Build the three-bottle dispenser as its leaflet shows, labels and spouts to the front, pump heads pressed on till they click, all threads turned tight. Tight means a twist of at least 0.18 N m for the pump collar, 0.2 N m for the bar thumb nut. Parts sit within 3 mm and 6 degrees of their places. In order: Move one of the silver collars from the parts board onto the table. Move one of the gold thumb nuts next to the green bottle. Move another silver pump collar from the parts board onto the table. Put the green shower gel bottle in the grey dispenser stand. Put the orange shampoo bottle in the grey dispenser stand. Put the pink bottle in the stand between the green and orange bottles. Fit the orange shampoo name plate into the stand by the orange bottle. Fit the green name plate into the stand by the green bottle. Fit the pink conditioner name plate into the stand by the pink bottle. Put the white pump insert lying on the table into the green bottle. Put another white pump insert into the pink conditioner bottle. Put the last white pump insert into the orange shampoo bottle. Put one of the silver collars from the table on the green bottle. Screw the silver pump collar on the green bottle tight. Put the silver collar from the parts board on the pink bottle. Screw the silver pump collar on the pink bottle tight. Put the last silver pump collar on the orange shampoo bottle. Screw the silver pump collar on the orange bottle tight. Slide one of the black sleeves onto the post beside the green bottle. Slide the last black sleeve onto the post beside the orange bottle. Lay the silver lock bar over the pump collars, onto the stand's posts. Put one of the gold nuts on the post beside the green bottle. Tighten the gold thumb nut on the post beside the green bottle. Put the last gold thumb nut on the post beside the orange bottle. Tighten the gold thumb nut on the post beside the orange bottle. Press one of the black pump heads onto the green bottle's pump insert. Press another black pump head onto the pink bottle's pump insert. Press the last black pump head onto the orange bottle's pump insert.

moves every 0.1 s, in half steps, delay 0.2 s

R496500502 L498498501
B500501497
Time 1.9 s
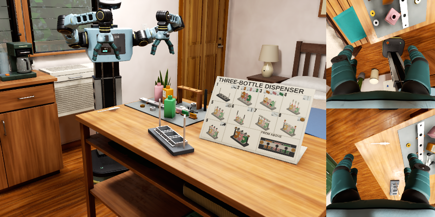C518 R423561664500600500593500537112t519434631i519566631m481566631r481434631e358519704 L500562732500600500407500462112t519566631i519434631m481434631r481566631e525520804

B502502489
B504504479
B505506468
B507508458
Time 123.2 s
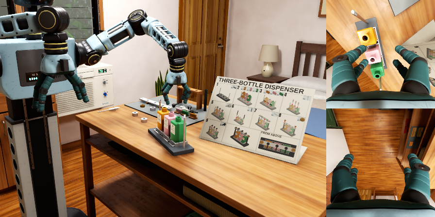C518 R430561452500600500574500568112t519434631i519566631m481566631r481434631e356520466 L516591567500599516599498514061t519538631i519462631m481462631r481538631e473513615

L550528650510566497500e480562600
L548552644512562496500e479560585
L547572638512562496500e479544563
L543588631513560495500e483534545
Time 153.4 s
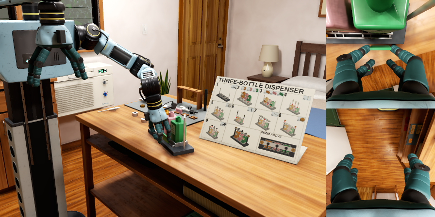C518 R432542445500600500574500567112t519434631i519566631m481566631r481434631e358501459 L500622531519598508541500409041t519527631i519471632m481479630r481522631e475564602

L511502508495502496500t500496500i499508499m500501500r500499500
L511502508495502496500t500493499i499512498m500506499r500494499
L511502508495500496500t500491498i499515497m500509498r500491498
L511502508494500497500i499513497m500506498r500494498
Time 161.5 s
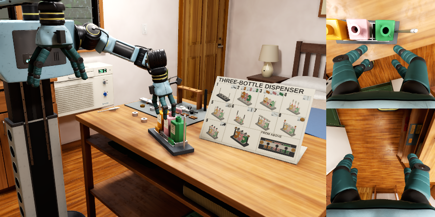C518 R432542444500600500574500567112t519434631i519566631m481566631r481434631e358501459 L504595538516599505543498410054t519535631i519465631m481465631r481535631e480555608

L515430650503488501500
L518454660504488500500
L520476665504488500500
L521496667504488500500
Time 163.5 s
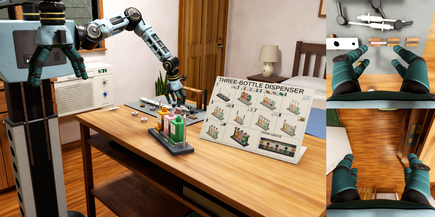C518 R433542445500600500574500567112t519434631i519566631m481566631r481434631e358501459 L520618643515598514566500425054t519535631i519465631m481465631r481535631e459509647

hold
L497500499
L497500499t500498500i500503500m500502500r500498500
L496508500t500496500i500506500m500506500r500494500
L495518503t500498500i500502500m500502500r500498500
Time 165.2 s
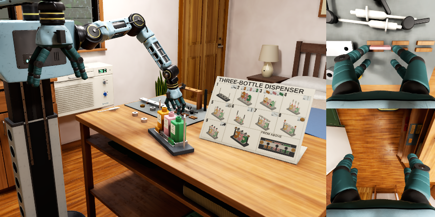C518 R432542445500600500574500567112t519434631i519566631m481566631r481434631e358501459 L520630644515598514567500425048t519532631i519468631m481468631r481533631e463517645

hold
Lt500495500i500505500m500505500r500495500
hold
Lt500495500m500505500
Lt500497499i500503499m500504499r500497499
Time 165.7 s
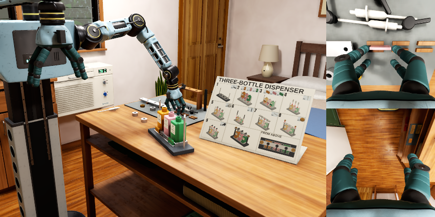C518 R432542445500600500574500567112t519434631i519566631m481566631r481434631e358501459 L520630644515598514567500425045t519530631i519469631m481469631r481531631e463517645

Lt500489497i500517496m500516496r500484496
Lt500481494i500529490m500527490r500473491
Lt500481494i500530489m500525490r500475491
Li500528491m500514495r500486495
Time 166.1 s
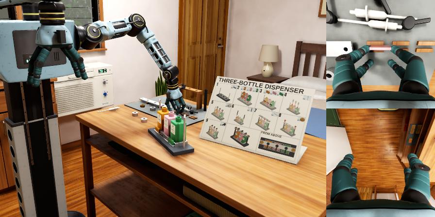C518 R433542445500600500574500567112t519434631i519566631m481566631r481434631e358501459 L520630644515598514567500425040t519527631i519471631m481479629r481521629e463517645

Lt500487497i500521495m500498502r500502502
Lt500490498i500515497m500492504r500508504
Lt500493499i500512498m500489504r500511504
Lt500495500i500510499m500489504r500511504
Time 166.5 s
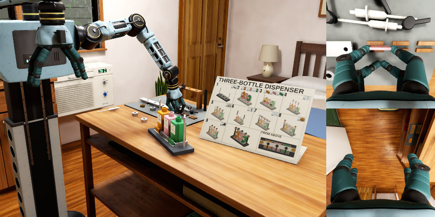C518 R432542445500600500574500567112t519434631i519566631m481566631r481434631e358501459 L520630644515598514567500425039t519526630i519471631m481493625r481508626e463517645

Lt500496500i500508499m500491503r500509503
L496490502t500496500i500506499m500492502r500507502
L496474502t500496499r500506501
L495452494i500505499m500496501e478476514
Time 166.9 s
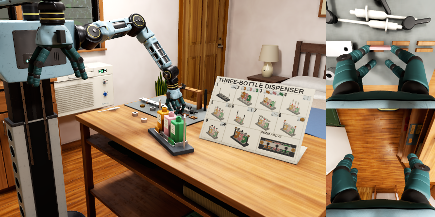C518 R432542445500600500574500567112t519434631i519566631m481566631r481434631e358501459 L520630644515598514567500425040t519528631i519471631m481481630r481519630e463517645

L489428474500502500500t500497499r500503500e470462516
L482408448499506498500i500506499r500501500
L477390424500510500500t500495499i500509498m500502499r500498499
L471380405500512500500t500493499i500512498m500505499r500494499
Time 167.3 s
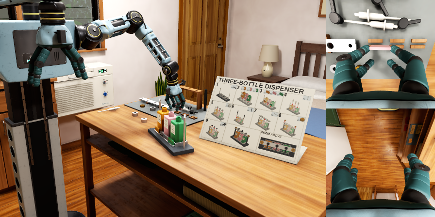C518 R433542445500600500574500567112t519434631i519566631m481566631r481434631e358501459 L519623642516598514566500425041t519527631i519470631m481477631r481524631e461513647

L468376390500512500500t500492498i500514497m500507498r500493498
L463380382498512501500t500492499i500512497m500505499r500495499
L462386375498510501500t500494499i500510498m500501500r500499500
L460394370499510503500t500495500i500508499m500497501r500503501
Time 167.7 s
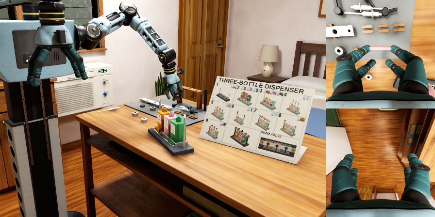C518 R432542445500600500574500567112t519434631i519566631m481566631r481434631e358501459 L515604627517598513562500421040t519527631i519471631m481482629r481519629e454503648

L459402364499510503500t500496499i500507499m500495501r500505501
L457414356499512503500i500506499m500495501r500505501e525516492
L456428349498512501500t500497500i500505499r500504501e547536487
L453446344500512500500t500497500m500497501
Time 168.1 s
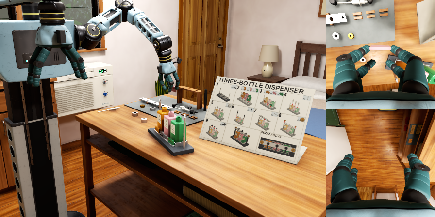C518 R432542445500600500574500567112t519434631i519566631m481566631r481434631e358501459 L509587607517598512557500418040t519527631i519471631m481480630r481521630e451498648

L451466341500512500500t500496499i500507499m500499500r500501500
L452494338498512501500
L454524341498512501500t500496499i500506499
L457556351497510499500i500508499m500501500r500499500
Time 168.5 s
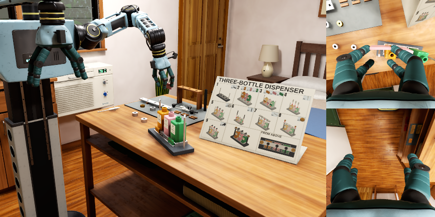C518 R432542445500600500574500567112t519434631i519566631m481566631r481434631e358501459 L502579582518598512551501414041t519528631i519471631m481477631r481524631e460506645

L460588370497510499500t500494499i500511498m500504499r500496499
L464610391497510499500t500493499m500505499r500495499
L468624413m500503499
L475630434499508498500t500495499i500509498m500500499r500499500
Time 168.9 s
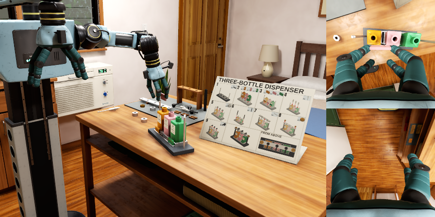C518 R433542445500600500574500567112t519434631i519566631m481566631r481434631e358501459 L497589559518598510546501411040t519528631i519471631m481479630r481522630e475536632

L481636454t500496499i500507498m500498500r500503500
L484630470499506498500i500506499m500496501r500504501
L489610483i500505499r500504501
L492580493i500507499m500499501r500501501
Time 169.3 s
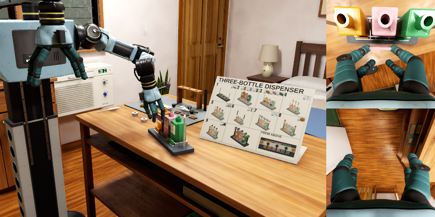C518 R432542445500600500574500567112t519434631i519566631m481566631r481434631e358501459 L494609549519598510543501410040t519528631i519471631m481480629r481521630e476554621

L495546498t500494499i500510498m500502500r500498500
Li500511498m500503499r500497499
Li500510498
L496502500t500495500i500508499m500500499r500500499
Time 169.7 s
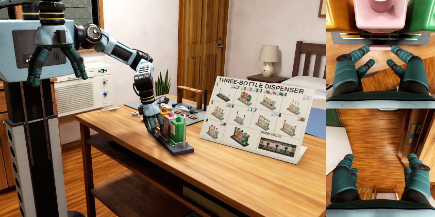C518 R432542445500600500574500567112t519434631i519566631m481566631r481434631e358501459 L493621547519598509541500409040t519527631i519471631m481478630r481522630e474560618

Lt500496500i500507499m500498501r500502501
Li500506499
Lt500497499m500497501r500503501
Li500505499
L501500502497500499500m500498500r500502500
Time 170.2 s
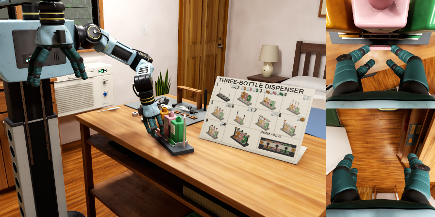C518 R432542445500600500574500567112t519434631i519566631m481566631r481434631e358501459 L493622547520598509541500409041t519528632i519471631m481478630r481523630e474560618

L506502503
L510502506496500497500t500495499i500508498m500502499r500498499
L511502508495500496500t500493499i500511498m500505499r500495499
L511502508494500497500t500492499i500512498m500506499r500494499
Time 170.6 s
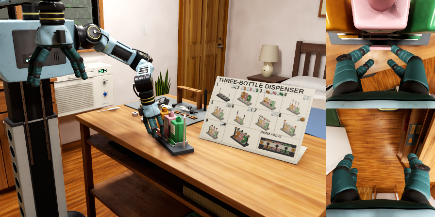C518 R432542445500600500574500567112t519434631i519566631m481566631r481434631e358501459 L494622548520598508541499409041t519528631i519471631m481476631r481524631e474560619

L511502508494500497500
L511502508494500497500t500494499i500509498m500501500r500499500
L511504508495500496500t500496499i500508498m500498500r500502500
L510504506i500507499m500496501r500504501
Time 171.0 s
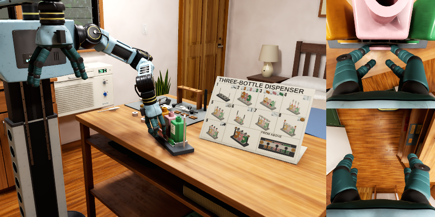C518 R432542445500600500574500567112t519434631i519566631m481566631r481434631e358501459 L496623549522598505541496409040t519527632i519471631m481481630r481519630e473558621

L512504505t500497499i500506499m500495501r500505501
L509506504i500505499
L505508504
L498508505i500506499
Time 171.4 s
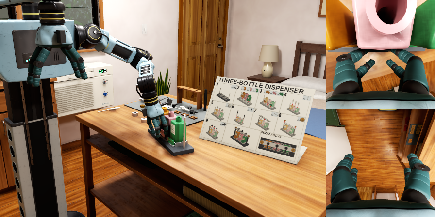C518 R432542445500600500574500567112t519434631i519566631m481566631r481434631e358501459 L498624550523597504541494409041t519527631i519471631m481478630r481523630e473557622

L495504507t500495499i500510498m500503499r500497499
L496504505503500501500t500494499i500512498m500505499r500495499
L496506500508500503500
L498510496512500505500i500510498m500502500r500498500
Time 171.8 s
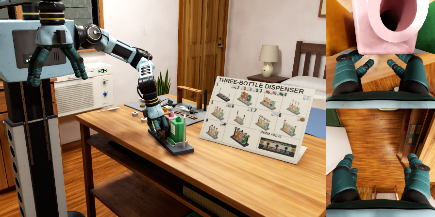C518 R432542445500600500574500567112t519434631i519566631m481566631r481434631e358501459 L498625550523597504541494409040t519527631i519471631m481478630r481523630e473557623

L497510495512500505500t500495499i500508498m500499500r500501500
L498498501499500498500i500507499m500497501r500503501
L497496504495500498500t500496499i500506499
L497496504495500498500
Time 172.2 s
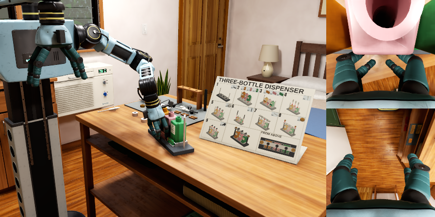C518 R432542445500600500574500567112t519434631i519566631m481566631r481434631e358501459 L498626550521597509541500409040t519527631i519471631m481480630r481520630e473559620

hold
hold
hold
L490496498501500502500
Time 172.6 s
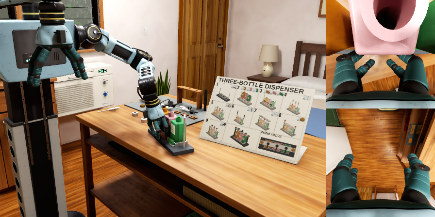C518 R432542445500600500574500567112t519434631i519566631m481566631r481434631e358501459 L498626550522597507541497409041t519528631i519471631m481478631r481523631e473559621

L484494495i500507499
L478490491
L473488491
L473488491
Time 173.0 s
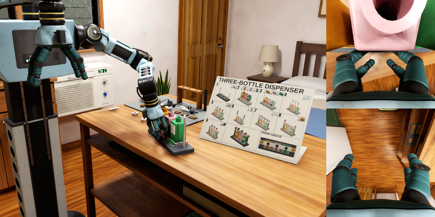C518 R433542445500600500574500567112t519434631i519566631m481566631r481434631e358501459 L497625550521597507541497409041t519528631i519471631m481478631r481523631e473559621

L478490491
L486494494
hold
L495498498
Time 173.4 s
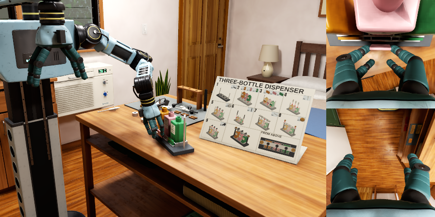C518 R432542445500600500574500567112t519434631i519566631m481566631r481434631e358501459 L493624548521597507541498409041t519528631i519471631m481478631r481523631e473559620

hold
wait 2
L501498502
L505496504497500504500
L509496504496500505500
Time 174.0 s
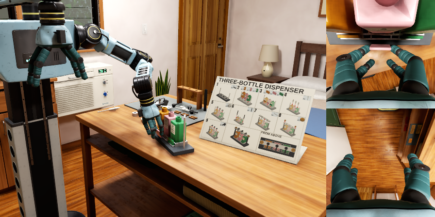C518 R432542445500600500574500567112t519434631i519566631m481566631r481434631e358501459 L493624548521598507541498409041t519528631i519471631m481478631r481523631e473560620

L512496505492500506500
L513496507492500506500
L514496506492500506500
L514496506493500508500
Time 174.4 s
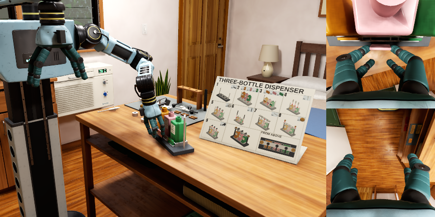C518 R432542445500600500574500567112t519434631i519566631m481566631r481434631e358501459 L494623549518598504541496409041t519528631i519471631m481478631r481523631e473559621

L513496504494500505500
L512498505
L510502506
L507506505
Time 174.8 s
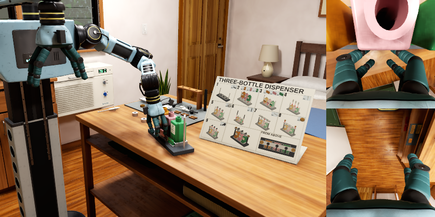C518 R432542445500600500574500567112t519434631i519566631m481566631r481434631e358501459 L497623549515599501541495409041t519528631i519471631m481478631r481523631e474556623

L502508504
L496506505
L494504505501500502500
L496506505505500502500
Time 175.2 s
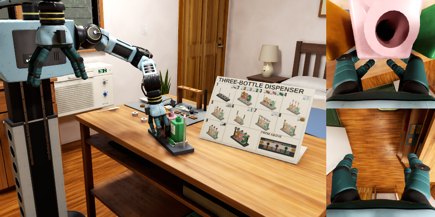C518 R432542445500600500574500567112t519434631i519566631m481566631r481434631e358501459 L498624550514599500542494409041t519528631i519471631m481478631r481523631e474556623

L498508501509500504500
L498510496512500505500
L499508494512500505500t500495499i500508498m500501499r500499499
L496498502497500499500t500494499
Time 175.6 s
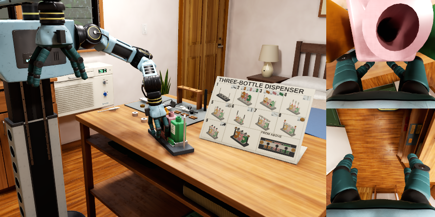C518 R432542445500600500574500567112t519434631i519566631m481566631r481434631e358501459 L498625550513599503542497409041t519528631i519471631m481478631r481523631e473557623

L497496504495500498500
hold
hold
hold
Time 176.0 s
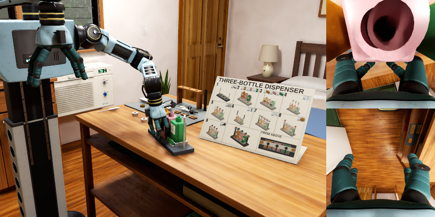C518 R433542444500600500574500567112t519434631i519566631m481566631r481434631e358501459 L498626550513599504542498409040t519528631i519471631m481479630r481522630e474558622

hold
L498498501503500501500t500493499i500511498m500502500r500498500
L496502497508500503500m500503500r500497500
L498504496511500503500
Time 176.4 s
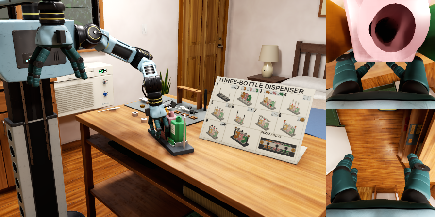C518 R432542445500600500574500567112t519434631i519566631m481566631r481434631e358501459 L498625550513599503542498409040t519528631i519471631m481479630r481521630e474557622

L498506496i500510498m500501500r500499500
L497508499t500494499i500509498m500499500r500501500
L498498501500500500500t500496500i500508499m500497501r500503501
L498498501i500507499m500496501r500504501
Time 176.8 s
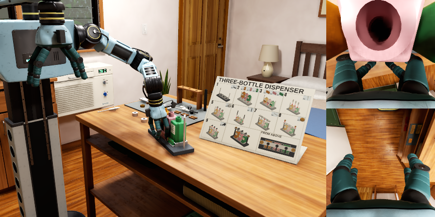C518 R432542445500600500574500567112t519434631i519566631m481566631r481434631e358501459 L498626550511599508542502409040t519527631i519471631m481482630r481519630e474559619

hold
L498500501501500502500
hold
hold
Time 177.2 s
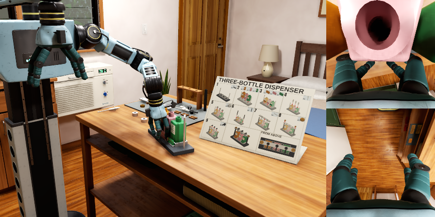C518 R432542445500600500574500567112t519434631i519566631m481566631r481434631e358501459 L498625550511599507542502409040t519527631i519471631m481479630r481522631e474559619

Li500507499
L496500500t500498500i500503500
Lt500501500i500499500
Lt500503500i500498500m500497500r500503500
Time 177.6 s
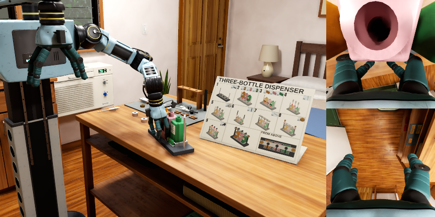C518 R432542445500600500574500567112t519434631i519566631m481566631r481434631e358501459 L498625550511599508542502409041t519527631i519470631m481478631r481523631e474559619

Lt500505500i500496500m500495500r500505500
Lt500509500i500492500m500488500r500511500
Lt500509499i500494499r500510500
Lt499508499i500498499
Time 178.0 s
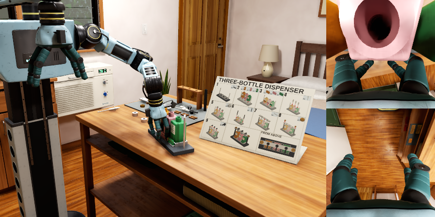C518 R432542445500600500574500567112t519434631i519566631m481566631r481434631e358501459 L498625550511599508542503409046t519530631i519468631m481475631r481526631e474559619

Li500501500
L497488499
L497470499t500498500
L492458502t500497501
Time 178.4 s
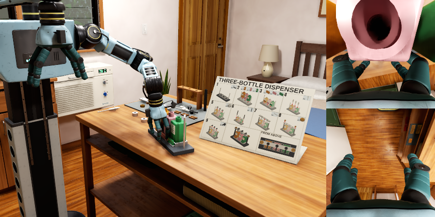C518 R433542445500600500574500567112t519434631i519566631m481566631r481434631e358501459 L498626550511599508542503409059t518539630i519464631m481466631r481534631e474559619

L487454505499500503500t500497501
L473454517497500508500
L456454532496498518500t500499500
L435454556491498527500
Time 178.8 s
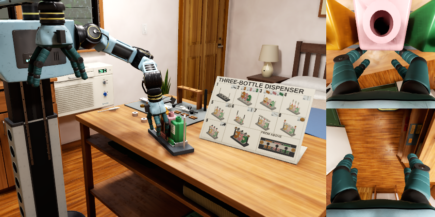C518 R432542445500600500574500567112t519434631i519566631m481566631r481434631e358501459 L497620550510599507542503409055t518536631i519465631m481466631r481534631e474557620

L417452579488498533500
L407452598487498536500
L400452611488498538500
L400454620490498537500e456262536
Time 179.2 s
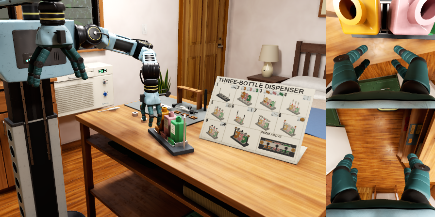C518 R433542445500600500574500567112t519434631i519566631m481566631r481434631e358501459 L487613559497600502542503409055t518535631i519465631m481466631r481535631e474546630

L403456627490496537500e432286522
L413460635491494534500e412328521
L421462642490494532500
L428466648490494532500
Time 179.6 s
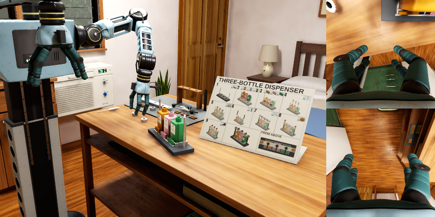C518 R432542445500600500574500567112t519434631i519566631m481566631r481434631e358501459 L471606578478597497541506409055t518535631i519465631m481466631r481535631e468510638

L432470650490494532500
L437474652489496531500
L442478654489496531500
L448482656491498530500
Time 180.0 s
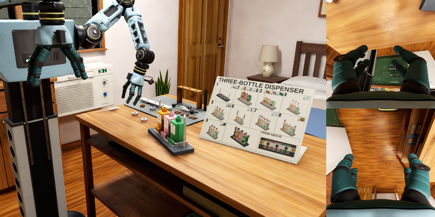C518 R432542445500600500574500567112t519434631i519566631m481566631r481434631e358501459 L459601601462592491542508410055t518535631i519465631m481466631r481535631e452491642

L452488660492498531500
L456494663491498534500
L459502665491498534500e503536523
L464514665490500537500e525556526
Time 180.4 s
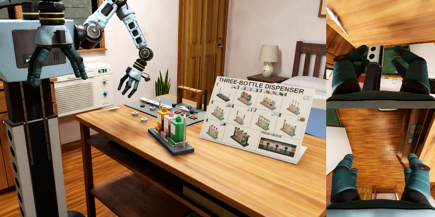C518 R432542445500600500574500567112t519434631i519566631m481566631r481434631e358501459 L451598625448584485542510410055t518535631i519465631m481466631r481535631e441487646

L466528664489500540500
L465550649491500539500
L460574627490500537500
L459582591494502528500
